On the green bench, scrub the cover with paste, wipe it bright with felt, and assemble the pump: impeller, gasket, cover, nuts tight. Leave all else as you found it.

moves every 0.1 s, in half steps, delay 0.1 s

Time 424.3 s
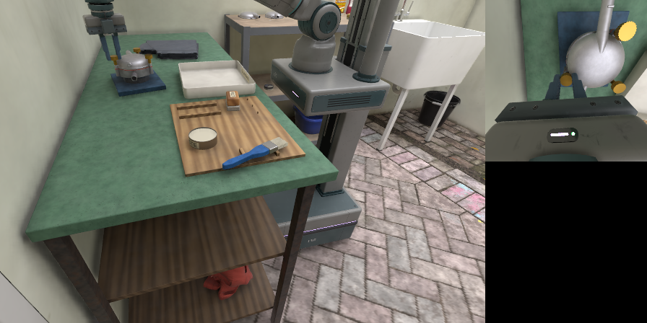C537 R397568480500600500590500544022e485499480

R505492494498626501500
R503490493498624504500
R503490493498624504500
R503490493498626504500
R503488493499618506500
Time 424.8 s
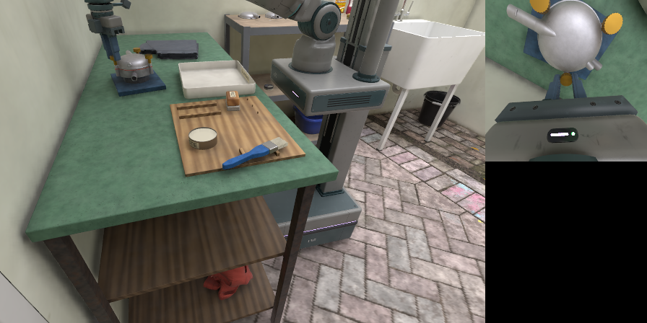C537 R397568480501600500579499438022e484502477

R503488493501576504500
R501488494501530504500
hold
hold
R502498499500500500500
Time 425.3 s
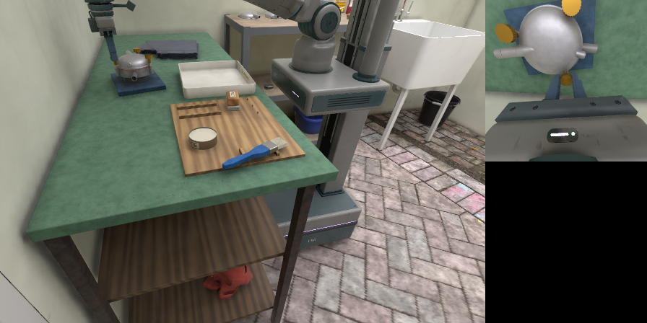C537 R397568480501600499543499410022e484502476

hold
hold
hold
R502498499500500500500
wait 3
R500500500500500500500
hold
hold
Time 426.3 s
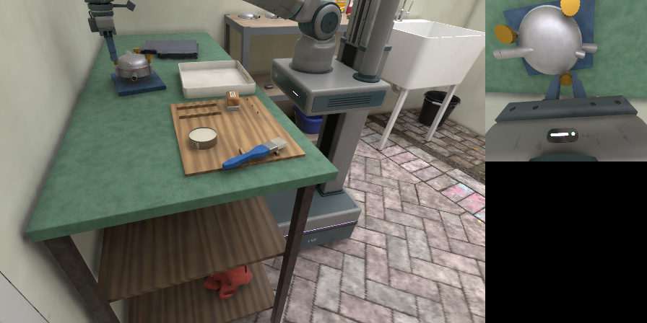C537 R397568480501600499542499409022e484503476

hold
hold
R500500500500500500511
hold
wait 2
R500498500501474502500
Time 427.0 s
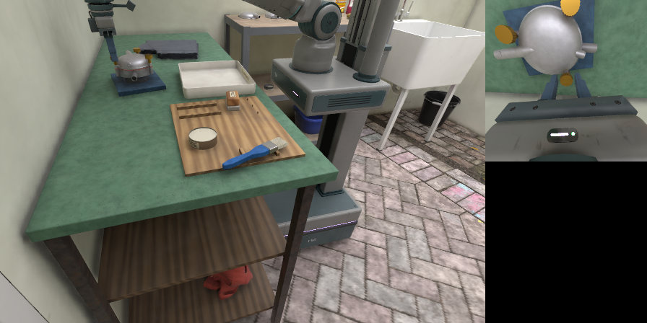C537 R397568480501600499542499409033e484503476

R500498497502426503500e507476507
R502496496501390502500
R502496496500376500500
R502500499500374497500
R502500499502374499500
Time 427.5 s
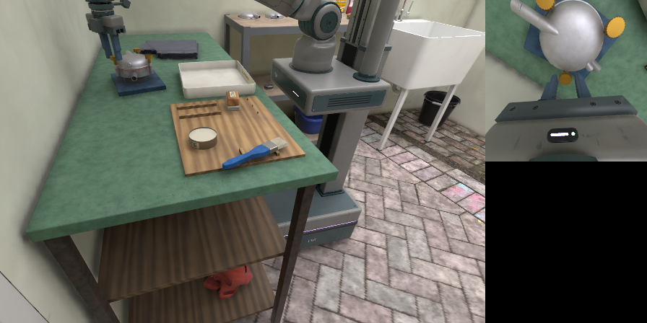C537 R397568479500600500594500465033e485499478

R501500502502374499500
R501500502500374497500
R500500500500374497500
R498500501500374497500
R500498500499374498500
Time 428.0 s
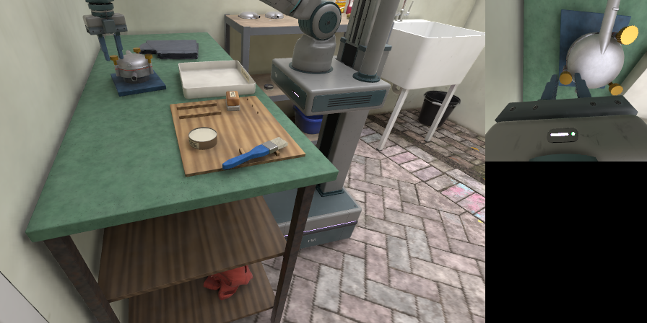C537 R397568479500600500572500569033e484498482

R500500500500374500500
R500500500502374499500
R501500502502374499500
R501502502500374497500
R500500503500376497500
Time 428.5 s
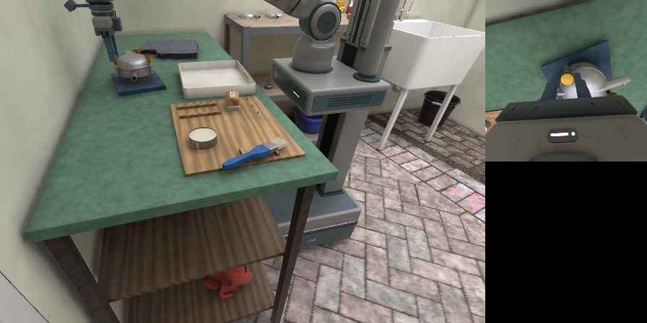C537 R397568479500600500469500595033e484497487

R500500503502376499500
R498500501500374500500
R500500500500374500500
R500500500502374499500
R500500500502374499500
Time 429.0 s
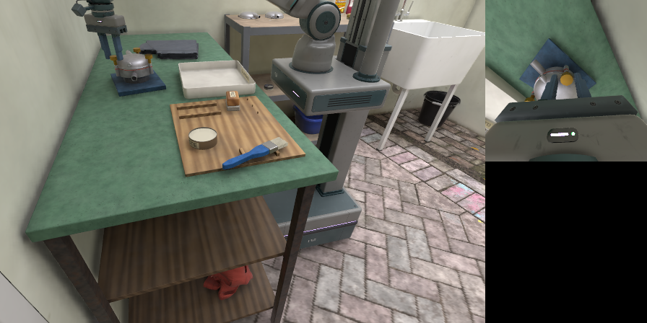C537 R397568479500600500401500514033e483496492

R500500500500374497500
R501500502500374497500
R500500500502374499500
R500500500500374500500
R500500500499374498500
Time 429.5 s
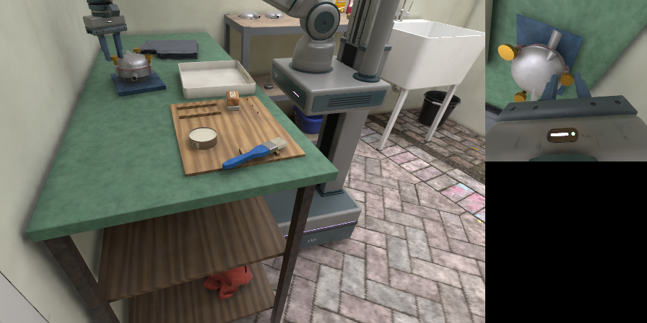C537 R397568479500600501445500417033e482497496

R501502502500398497467
R500500500500444500500
hold
hold
R500500500500524500500
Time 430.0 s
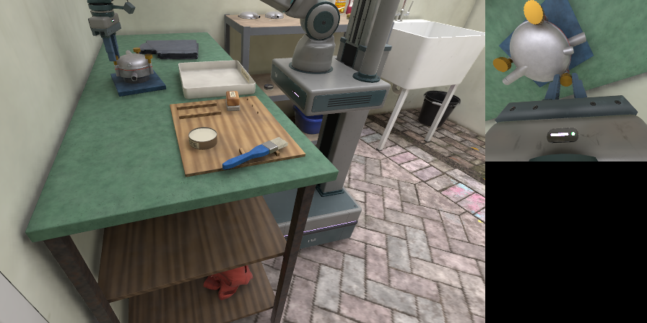C537 R397568479500600500500500400023e482498499

R500500500501570502500
R500498500500608503500
R501498502500624503500
R501498502500626503500
R501498502500626503500
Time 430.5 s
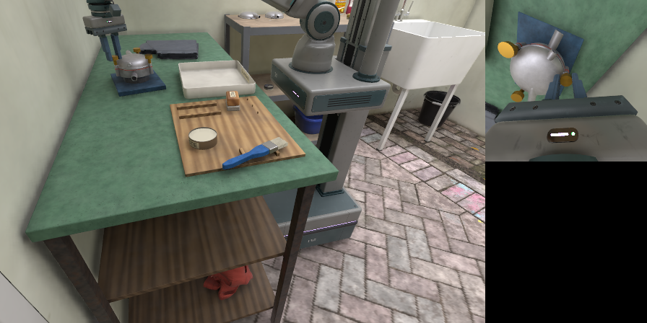C537 R397568479500600500431500427023e482497496

R501498502500626503500e505494476
R501498502500626503500
R501498502501626504500
R502498503501628504500
R504498502501628504500
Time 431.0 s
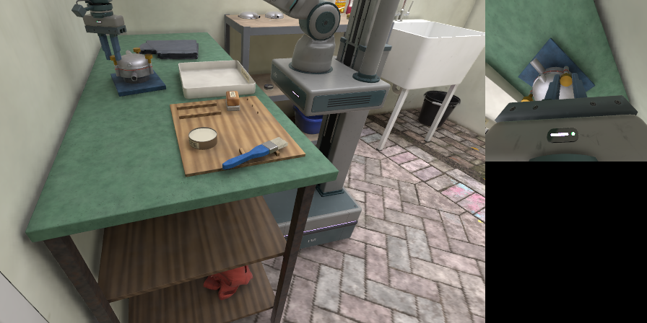C537 R397568479501600500405501530023e483498491

R504496502502626503500
R504496502502626503500
R506496501502626503500
R506496498502626503500
R506496498502626503500
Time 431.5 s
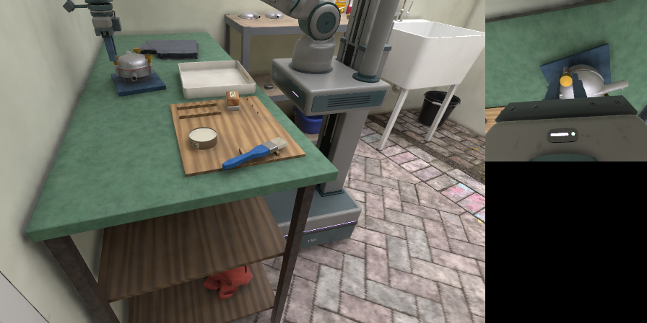C537 R396568479501600499486501599023e483498488

R506496498501626502500
R506496498501626502500
R506496495500626500500
R506496495500626500500
R505496494500626500500
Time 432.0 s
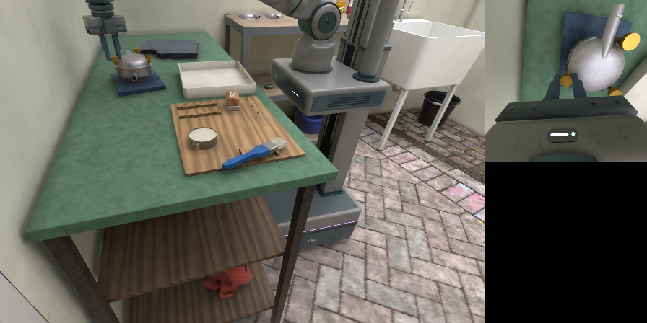C537 R397568480500600499583500556023e484498483

R505496494500626500500
R504494492500626503500
R504494492500626503500
R503494493500626503500
R503494493500626503500
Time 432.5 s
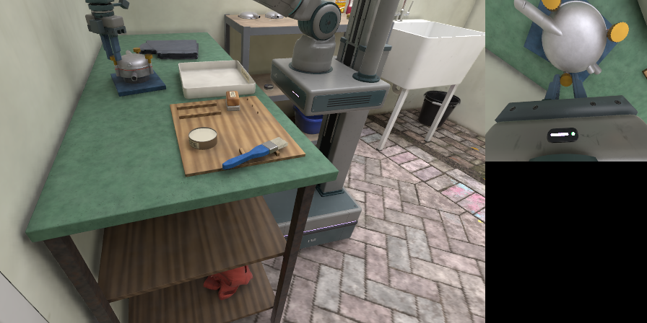C537 R397569480501600500586499449023e485499480

R503494493500604503500
R503494493501556504500
hold
R501494494
R501494494501500502500
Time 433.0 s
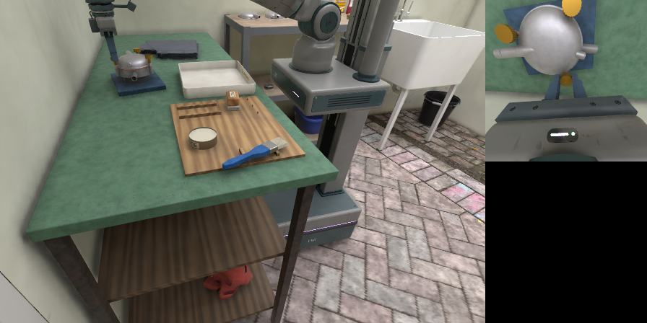C537 R397569480501600500544499410023e485500477

hold
hold
hold
R502498499500500500500
hold
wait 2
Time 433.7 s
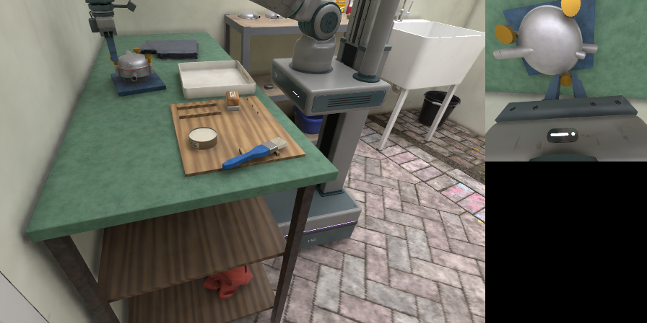C537 R397569480501600499543499410023e484501478

R500500500500500500500
hold
hold
hold
R500500500500500500510
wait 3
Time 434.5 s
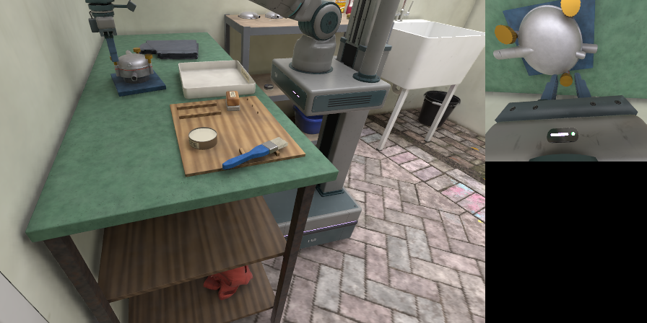C537 R397569480501600499542499409033e484501478

R500498500501490502500
R500496497501448502500
R501496494501402502500
R500498497500378500500
R500500500502374499500
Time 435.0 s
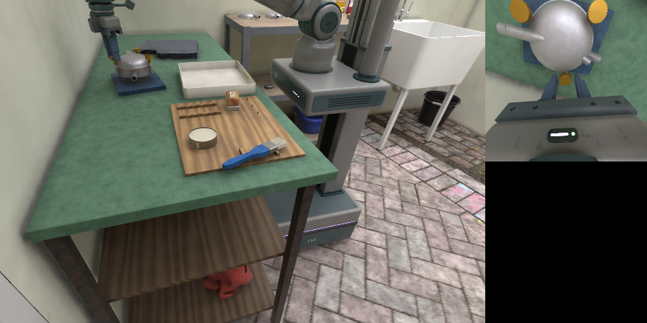C537 R397568479499600500578500438033e485499478

R500500500500374497500
R500498500500374497500
R501498502502374499500
R500498500502374499500
R502500499500374497500
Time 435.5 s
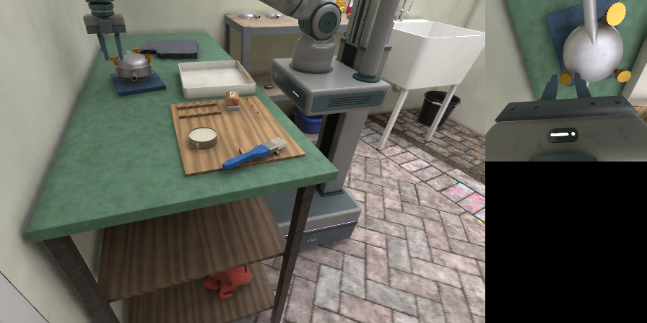C537 R397568479500600500590500543033e485498482

R500502500500374497500
R500500500500374500500
R501500502500376500500
R500500503500376497500
R500500503500374497500
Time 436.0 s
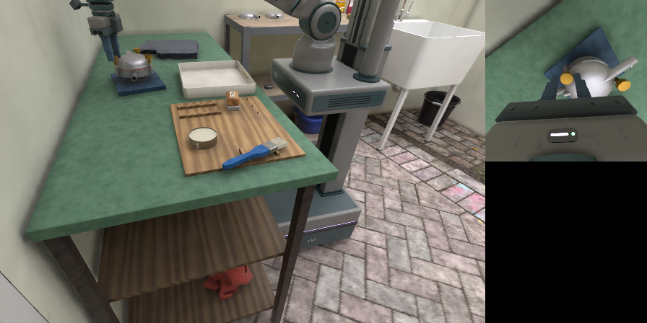C537 R397568479500600500501500600033e484496487

R500500500502374499500
R500500500502374499500
R500500500502374499500
R500502500500374497500
R501500502499374498500
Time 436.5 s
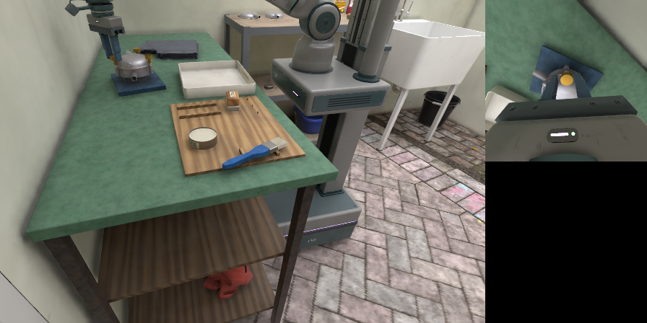C537 R397568479500600500410500544033e483497491

R500500500500374500500
R498500501500374500500
R500500500502374499500
R501500502502374499500
R500500500502374499500
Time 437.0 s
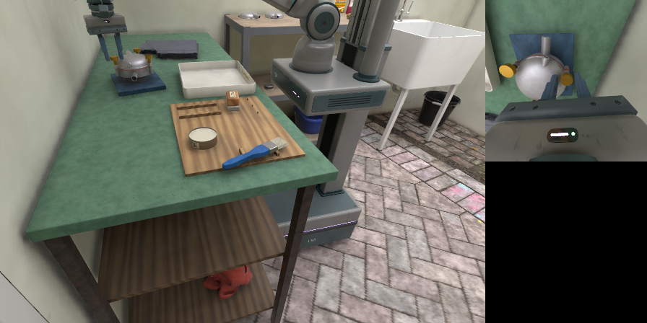C537 R397568479500600500422500438033e483497496

R500500500500374497500
R500502500500384497467
R500500500499424498500
hold
hold
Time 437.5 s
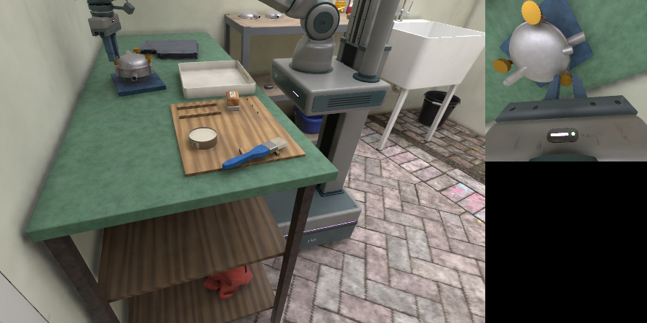C537 R397568479500600500500500400023e482498499

R501498502500508500500
R501498502498550501500
R501498502498596501500
R501498502500622503500
R501498502500626503500
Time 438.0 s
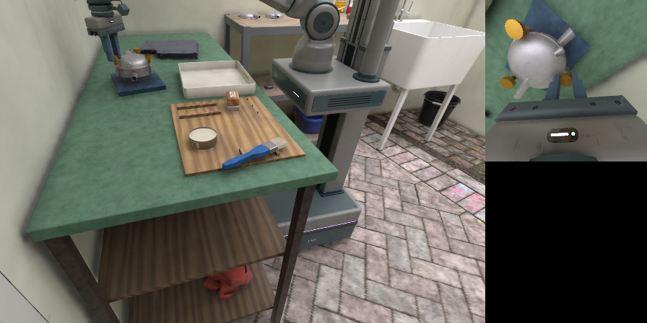C537 R397568479500600500458500409023e482498498

R501498502500628503500
R501498502500628503500
R501496502500628503500
R503496500501628504500
R503496500501628504500
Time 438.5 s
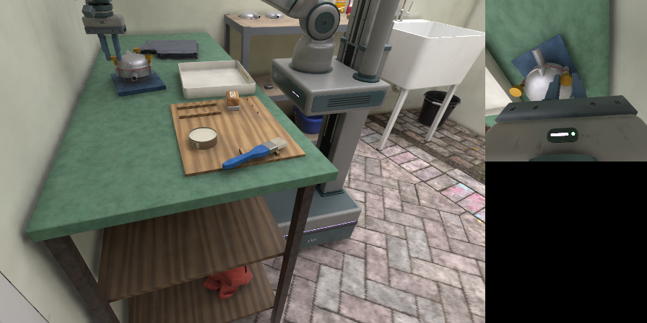C537 R397568479501600500400501498023e482498494

R503496500501628504500
R504496502501628504500
R504496499501628504500
R504496499502628503500
R504496499502628503500
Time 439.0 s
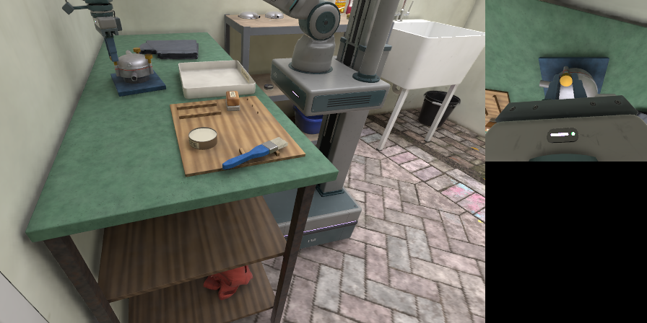C537 R397568479501600499455501589023e483498490

R504496499502628503500
R506496498501628502500
R505494496501628502500e506498471
R505494496501628502500
R505494496501628502500
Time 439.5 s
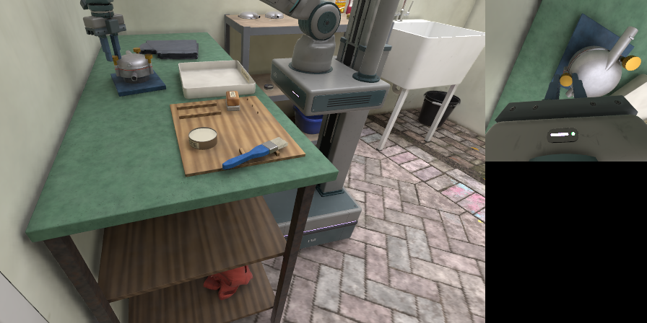C537 R397569480500600499561501579023e484498486

R505494496501626502500
R504494495501626502500
R504494495501628502500
R504494495501628502500
R503494493500628503500
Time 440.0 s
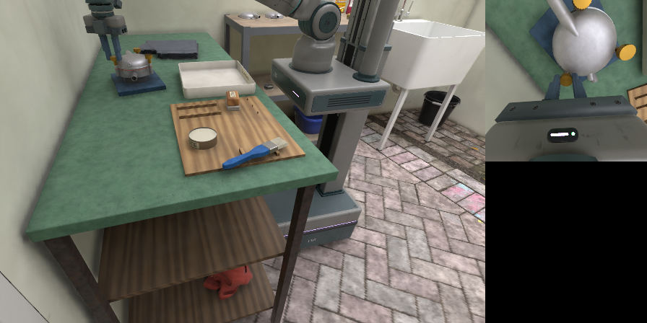C537 R397569480501600499595499468023e484499480

R503494493500628503500
R503494493501618504500
R503494493502576503500
R501494494502532503500
hold
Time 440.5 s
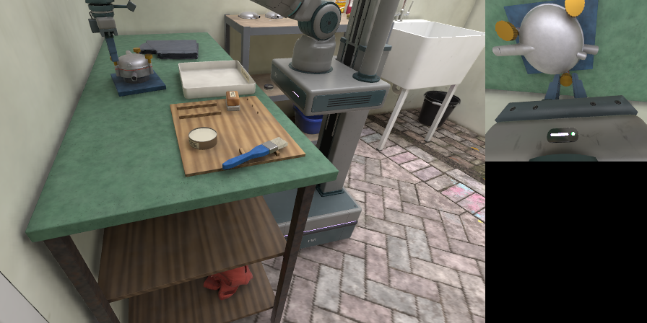C537 R397569480501600499545499411023e484500478

hold
R502498499500500500500
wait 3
R500500500
hold
hold
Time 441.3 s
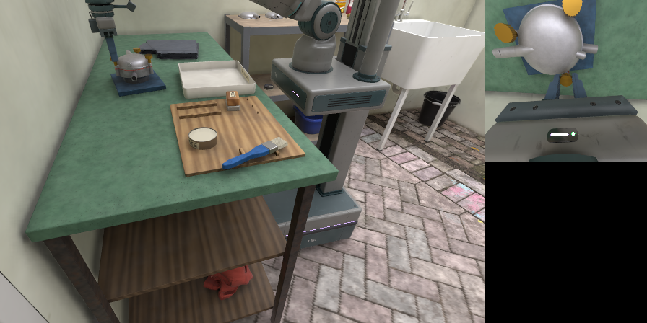C537 R397569480501600499544499410023e484501478

hold
R502500499500500500510
hold
R500498500
R500496500501470502500
R500496497501422502500
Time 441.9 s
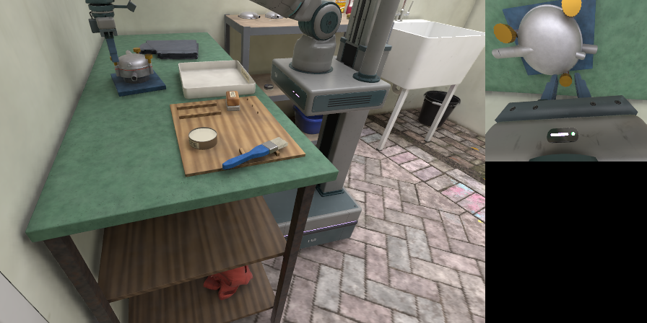C537 R397569480501600499544499410033e484501478

R502496496501388502500
R500498500502376499500
R498500501502374499500
R498500501502374499500
R500498500500376497500
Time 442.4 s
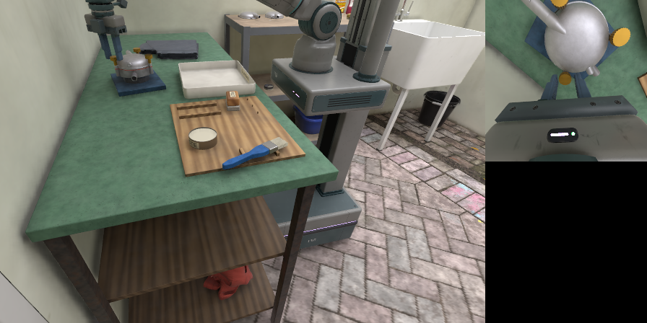C537 R397568479500600500598500480033e485498481

R501498502500376497500
R500502500500374497500
R502500499500374500500
R502500499500374500500
R500500500500376497500
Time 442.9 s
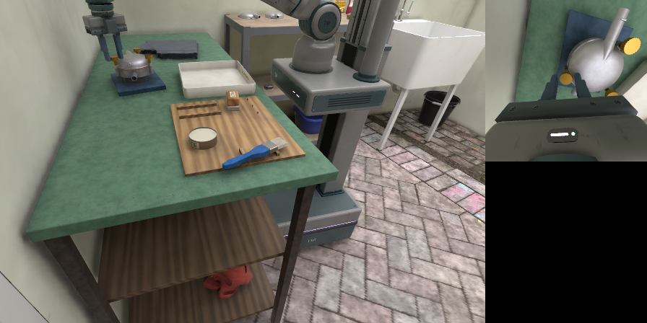C537 R397568479500600500561500579033e484497485

R500500500500376497500
R500500500502376499500
R501498502500374500500
R501500502502374499500
R500502503502376499500
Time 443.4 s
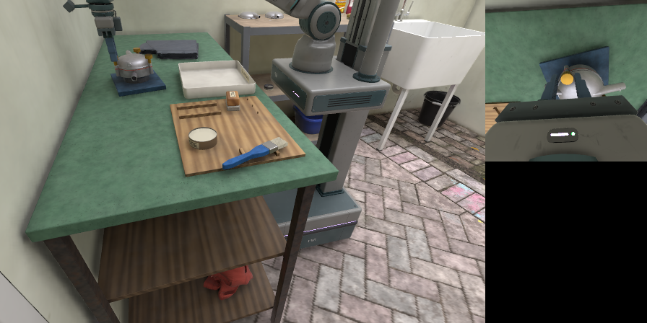C537 R397568479500600500456500590033e484496489

R498500501502376499467
R500498503500406497500
R503500500500452497500
hold
hold
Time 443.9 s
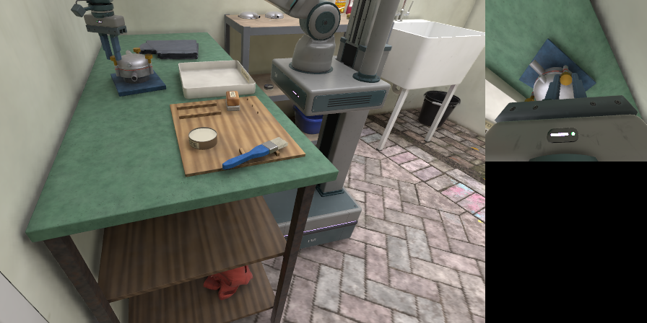C537 R397568479500600500403499524022e483497493

R503500500499532498500
R503500500500576500500
R504498499500608500500
R503498498498620501500
R502498499498622501500
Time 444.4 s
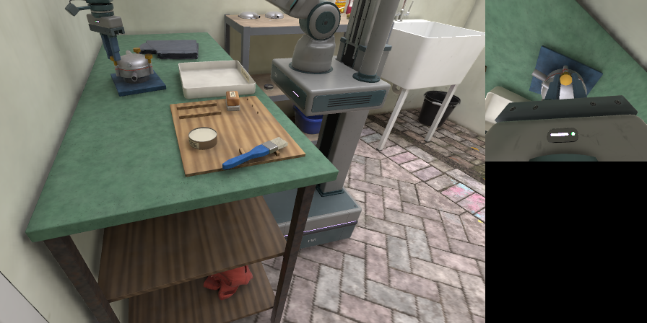C537 R397568479500600500422500562022e483497491

R502498499498622501500
R502498499500622503500
R502498496500622503500
R502498496500622503500
R502498496500620503500
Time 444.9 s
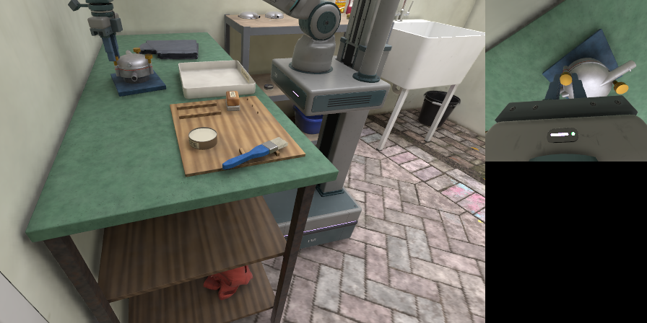C537 R397568479501600500517500599022e484497487

R500498497500620503500
R500498497500622503500
R500498497498608501500
R500500497500584503500
R500502497500568503500
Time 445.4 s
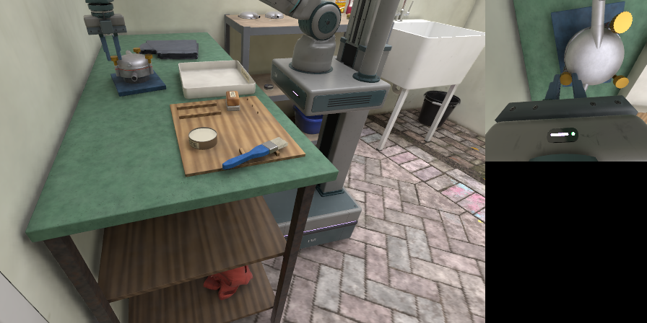C537 R397568479501600500593499537022e484498484

R502502499500562503500
R503502498498552501500
R503502498498538501500
R502502499498528501500
R502502499498526501500
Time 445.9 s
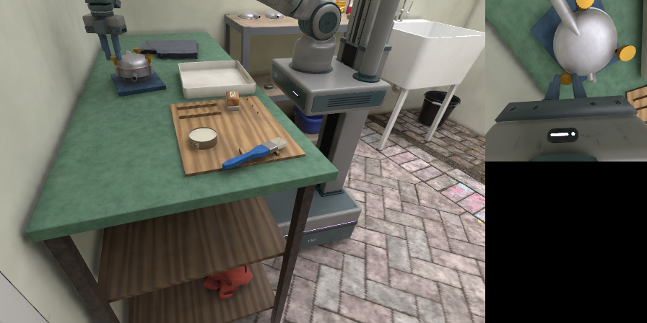C537 R397568479500600500600500492023e484498482

R502502499498524501500
R502502499498524501500
R502502499500524500500
R502502499500524500500
R500500500500500500500
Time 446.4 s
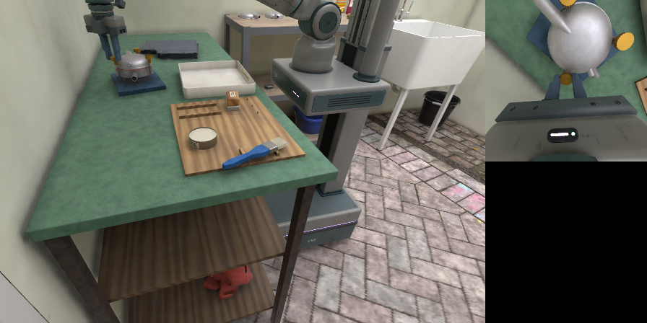C537 R397568479500600500597500474023e484499481

hold
hold
hold
hold
R500500500500498500511
hold
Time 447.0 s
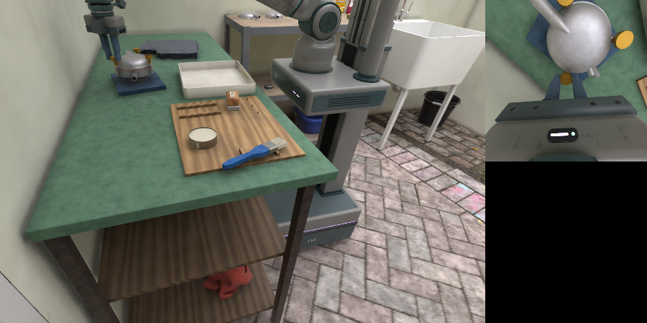C537 R397568479500600500596500473023e484499481

hold
hold
hold
R500494500
R500488500
R503474500
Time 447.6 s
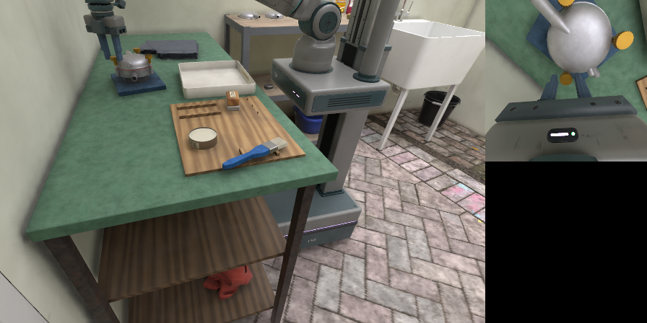C537 R397568479500600500597500474034e484499481

R506462501500500500540
R517448503500500500540
R528442504500500500540
R545438507500500500513
R561440510
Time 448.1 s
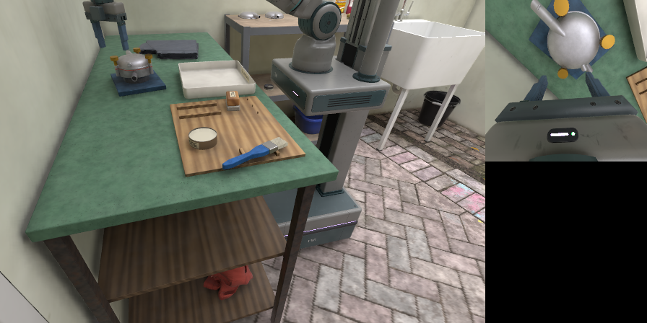C537 R400558480500600500597500474076e488492481

R566446509
R561452510
R547464508
R531476505500500500500
R516488501
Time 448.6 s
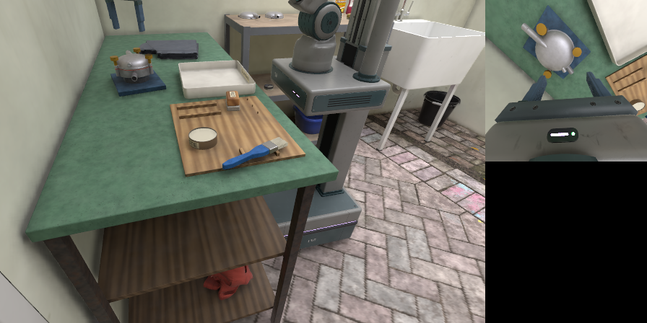C537 R415545482500600500597500474080e502473480

R506496501
hold
hold
hold
hold
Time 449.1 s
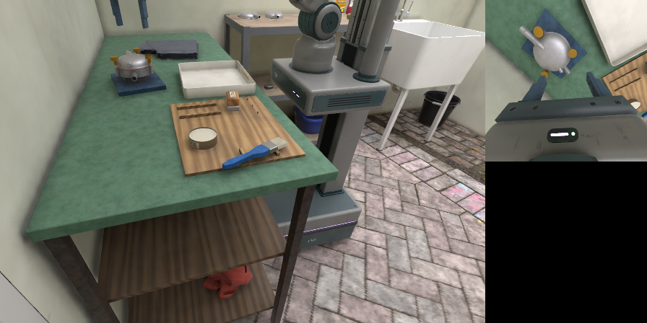C537 R417543482500600500597500474080e504471480

hold
hold
hold
hold
hold
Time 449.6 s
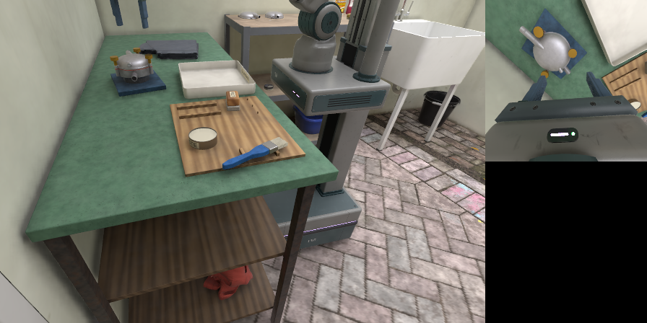C537 R417543482500600500597500474080e504471480

done
